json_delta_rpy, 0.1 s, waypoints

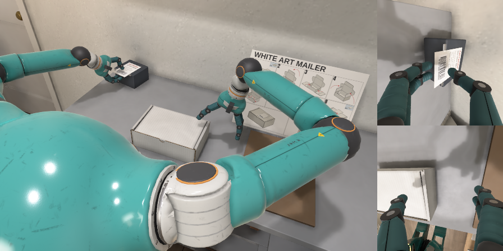R 511 -161 915, -1 23 -97, 5 -97 -23, 126, tips 0 -75 146, 12 74 147, -12 74 147. L 697 373 883, 75 -13 -65, 64 -12 76, 30, tips 0 24 145, 12 -23 147, -12 -23 147. Base. Camera -157 -288 1503, 70 25 -67, 38 -92 5

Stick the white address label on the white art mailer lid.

{"right": {"position": {"x": 0.2, "y": -0.2, "z": -0.8}, "rotation": {"roll": 0.1, "pitch": 0.5, "yaw": -0.4}, "thumb": {"thumb_x": 0.0, "thumb_y": 0.1, "thumb_z": 0.0}, "index": {"index_x": 0.0, "index_y": -0.5, "index_z": 0.1}, "middle": {"middle_x": 0.0, "middle_y": -0.1, "middle_z": 0.1}}, "left": {"position": {"x": -0.1, "y": -0.1, "z": -0.3}, "rotation": {"roll": 0.0, "pitch": 0.4, "yaw": 0.1}, "grip": 0.15, "thumb": {"thumb_x": 0.0, "thumb_y": -5.0, "thumb_z": 0.0}, "index": {"index_x": 0.0, "index_y": 5.0, "index_z": 0.0}, "middle": {"middle_x": 0.0, "middle_y": 5.0, "middle_z": 0.0}}, "base": {"forward": 0.8, "left": -0.6, "turn_left": 0.0}}
